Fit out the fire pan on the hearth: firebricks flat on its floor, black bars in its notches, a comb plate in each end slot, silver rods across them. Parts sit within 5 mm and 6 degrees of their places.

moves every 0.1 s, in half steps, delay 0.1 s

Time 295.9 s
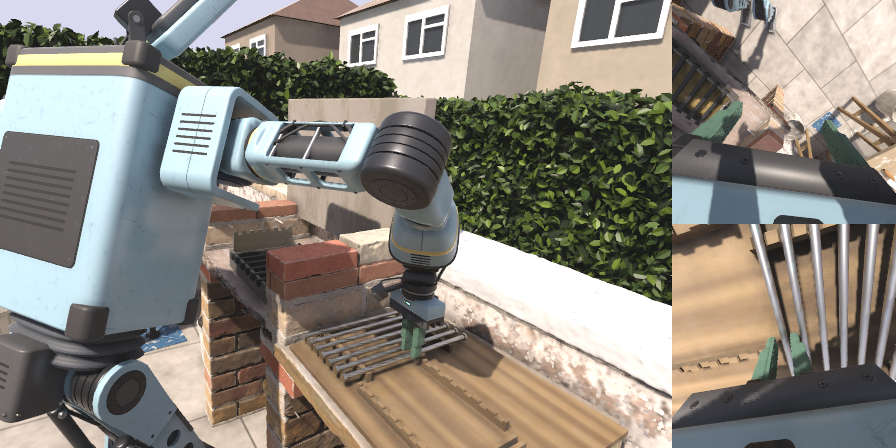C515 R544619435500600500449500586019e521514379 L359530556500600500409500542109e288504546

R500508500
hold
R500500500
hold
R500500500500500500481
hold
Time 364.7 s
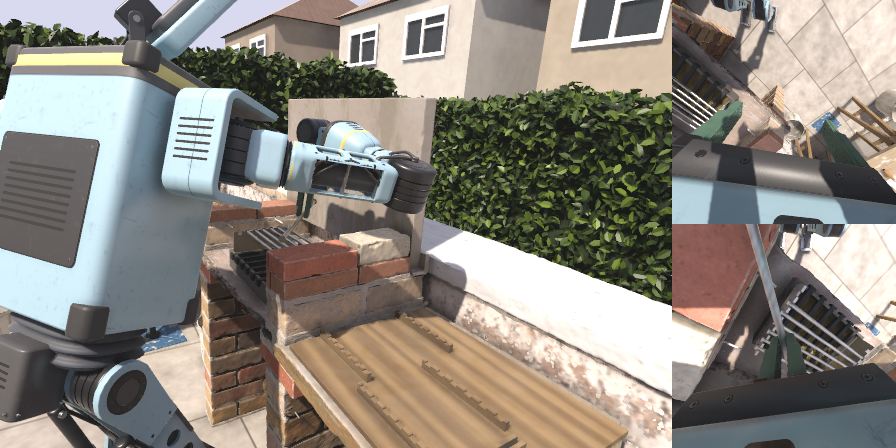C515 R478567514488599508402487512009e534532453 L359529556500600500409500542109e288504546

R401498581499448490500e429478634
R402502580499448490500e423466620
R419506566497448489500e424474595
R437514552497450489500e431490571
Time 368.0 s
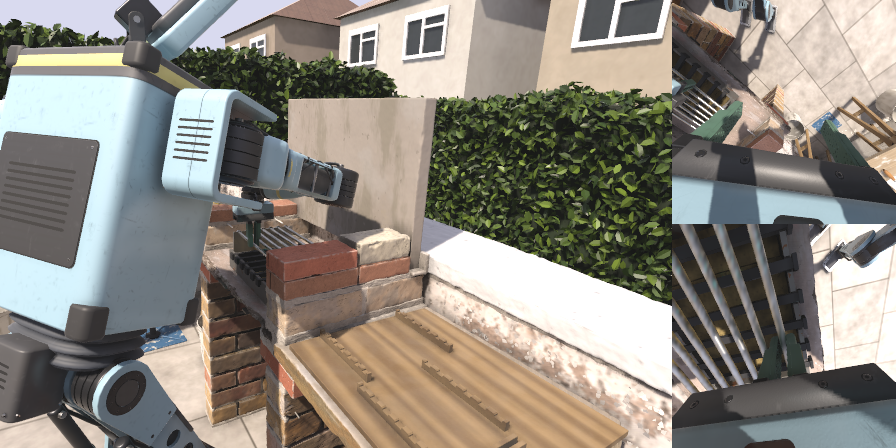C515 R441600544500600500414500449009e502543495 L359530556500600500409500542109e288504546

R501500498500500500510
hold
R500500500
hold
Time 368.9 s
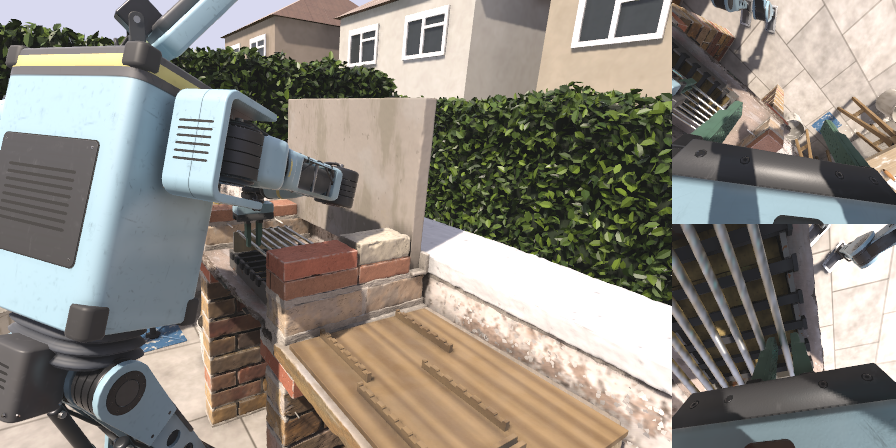C515 R441599544500600499414500449019e502543495 L359530556500600500409500542109e288504546

R520400477e526446495
R541402454
R562412434498500499500
R573426422e574444437
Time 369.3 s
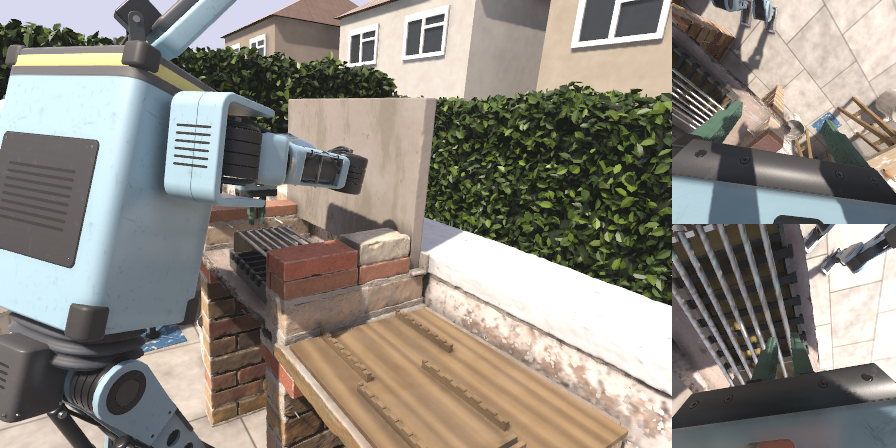C515 R446579539500600500414500449019e508533493 L359530556500600500409500542109e288504546

R576432417e577438424
R579438412e573452411
R582446411
R585452411
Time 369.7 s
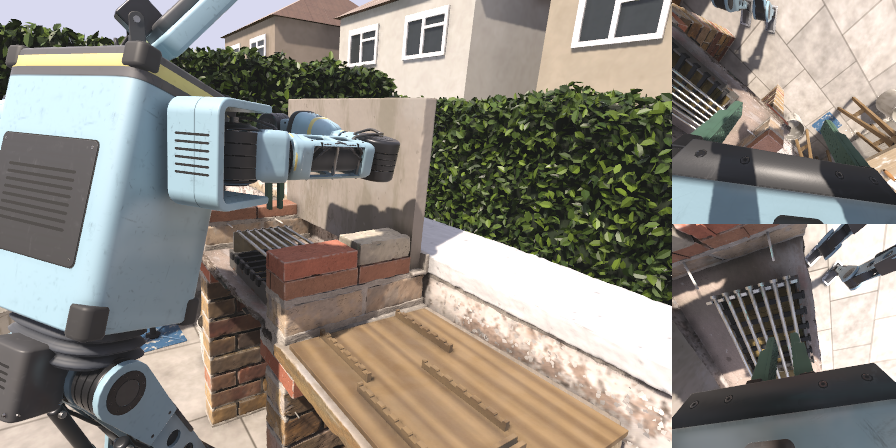C515 R465563519501600500414500449019e528520471 L359530556500600500409500542109e288504546

R585466406
R588476405
R588486405
R578496414
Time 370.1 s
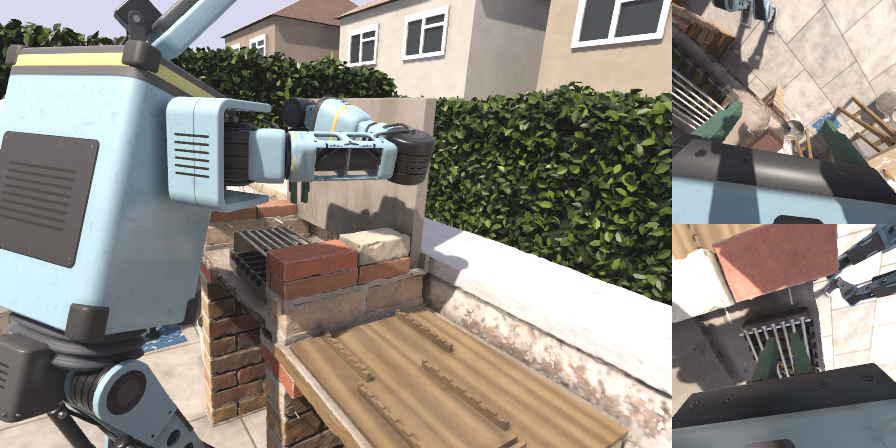C515 R483555499501600500414500449019e538519442 L359530556500600500409500542109e288504546

R566500427
R549500448
R532500465
R516500484
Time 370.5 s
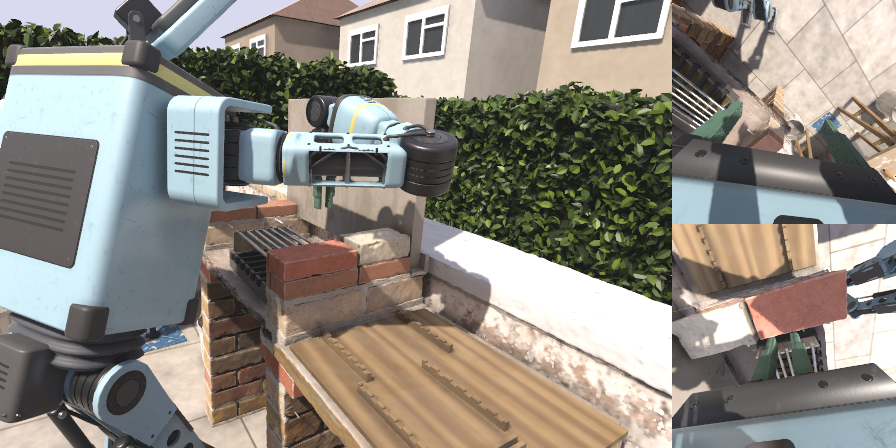C515 R496555485501600499414500449019e538518422 L359530555500600500409500542109e288504546

hold
R502500501500500500500
hold
hold
R500502500500500500540
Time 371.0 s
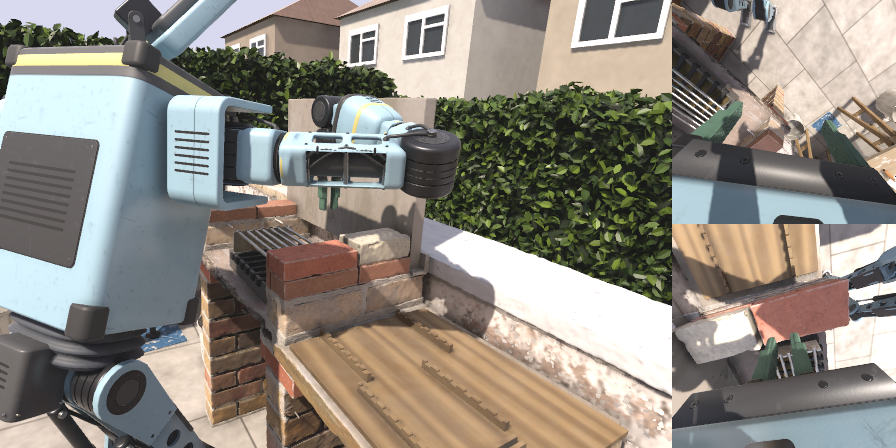C515 R498555484501600499414500449019e538518421 L359530556500600500409500542109e288504546

R500502500500500500540
R500500500500500500540
R500500500500500500540
R500500500500500500540
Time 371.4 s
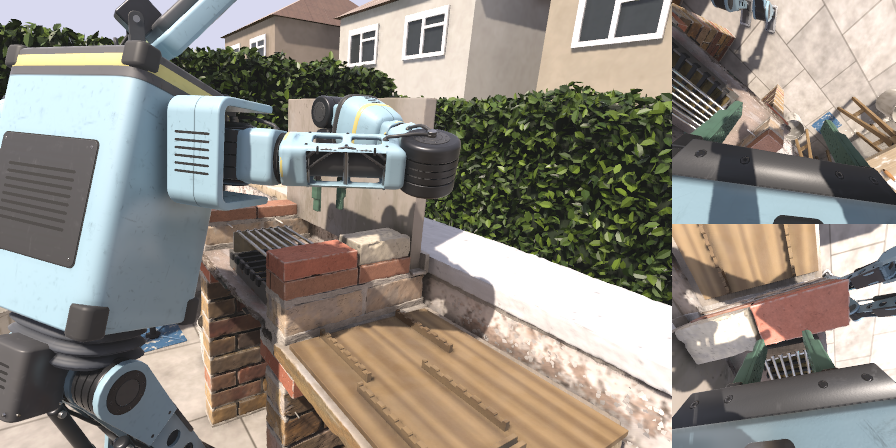C515 R498555484501600499414500449065e538518421 L359530556500600500409500542109e288504546

R500500500500500500538
hold
hold
hold
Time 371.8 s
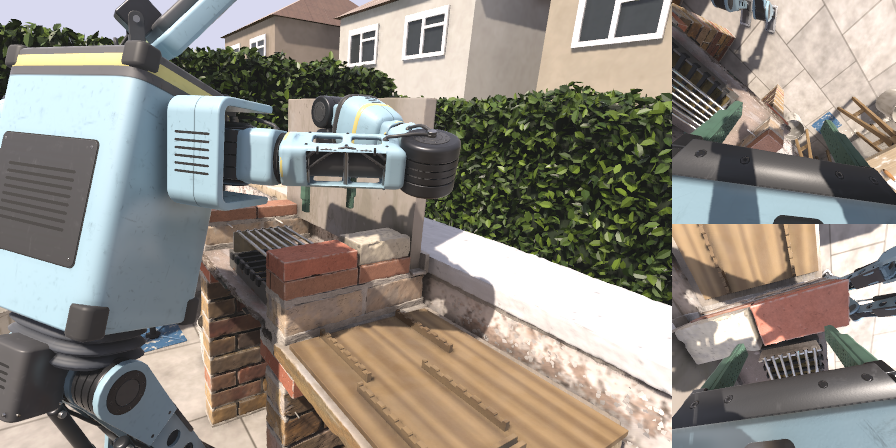C515 R498555484501600499414500449110e538518421 L359530556500600500409500542109e288504546

hold
hold
hold
hold
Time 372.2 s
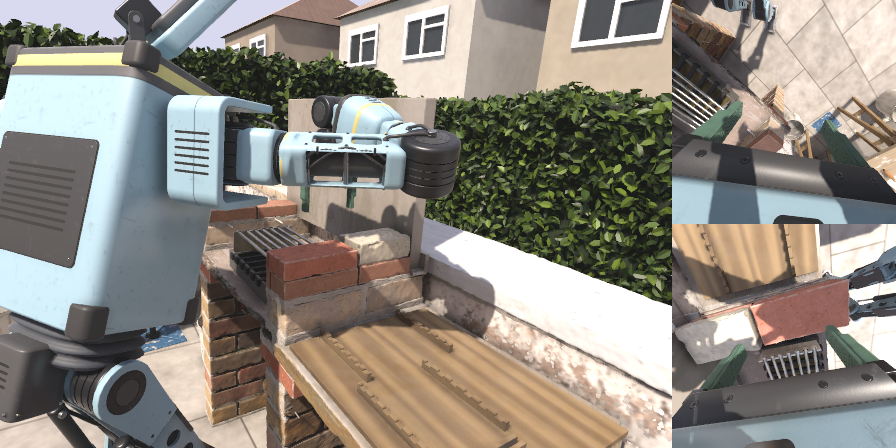C515 R498555484501600499414500449110e538518421 L359530556500600500409500542109e288504546

hold
hold
hold
hold
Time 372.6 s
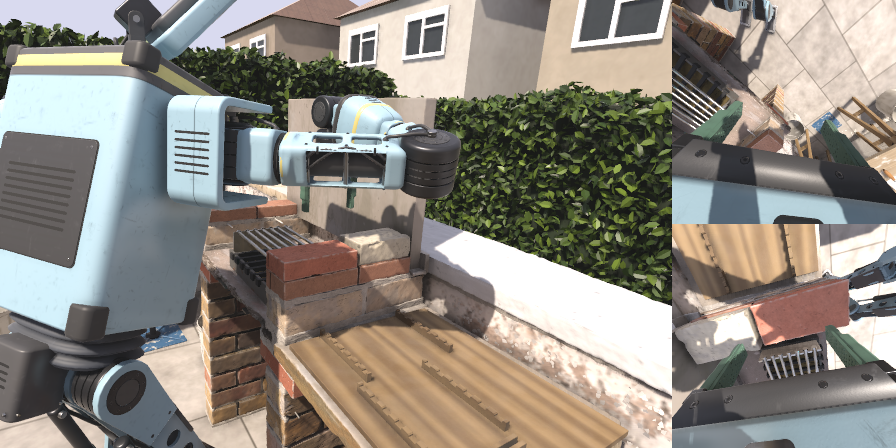C515 R498555484501600499414500449110e538518421 L359530556500600500409500542109e288504546

done
